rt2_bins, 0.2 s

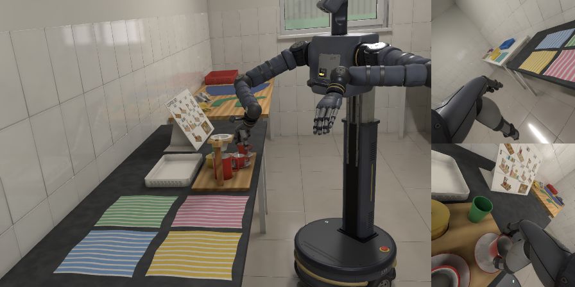R 480 -217 75, 0 0 -100, -15 -99 0, 45, tips 15 17 124, 24 76 125, 6 78 125, -10 43 56, -22 42 51. L 551 357 284, 24 10 -97, -88 -39 -26, 96, tips 15 12 123, 21 -104 125, 4 -106 126, -13 -106 122, -28 -104 102. Base. Camera 1585 1309 706, -50 -81 -31, -83 55 -8

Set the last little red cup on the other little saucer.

0 128 128 127 128 128 127 176 128 128 128 128 128 128 128 128 128 128 128 128 128 128 128 128 128 128 128 128 128 1 128 128 128 128 128 128 128 128 128 128 128 128 128 128 128 128 128 128
